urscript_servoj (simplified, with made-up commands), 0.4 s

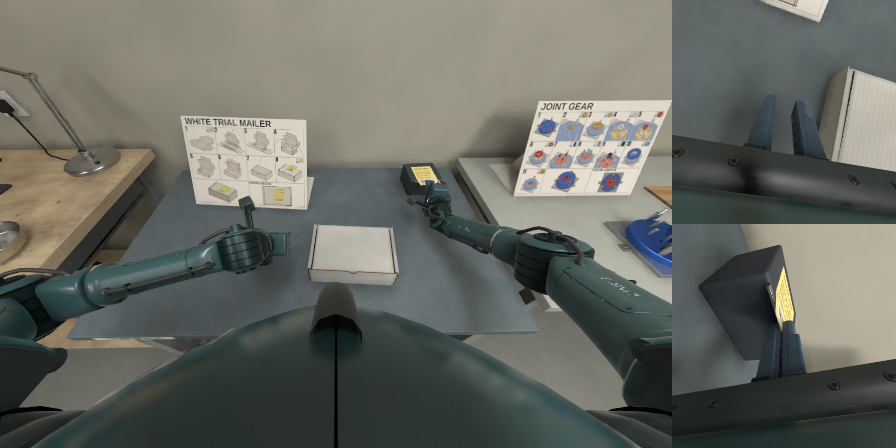R joints 56 25 -95 34 -60 -33 62, 732 -331 80, 99 -10 -14, 14 1 99, 1. L joints 43 46 -73 125 14 -82 77, 447 159 134, 66 2 -75, 2 -100 -1, 18. Torso joints 478. Base. Head 0 50. Camera 106 0 601, 64 0 -77, 0 -100 0
right: servoj([0.9690, 0.4340, -1.6500, 0.6005, -1.0434, -0.5692, 1.0883])
right: rq_move(254)
left: servoj([0.7558, 0.8045, -1.2822, 2.1890, 0.2442, -1.4346, 1.3382])
left: rq_move(212)
set_torso([0.478])
set_base([0.000, 0.000, 0.0000])
set_head([-0.0001, 0.8715])

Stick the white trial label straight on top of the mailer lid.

right: servoj([1.0579, 0.5483, -1.6386, 0.8193, -0.8196, -0.5508, 0.8320])
right: rq_move(244)
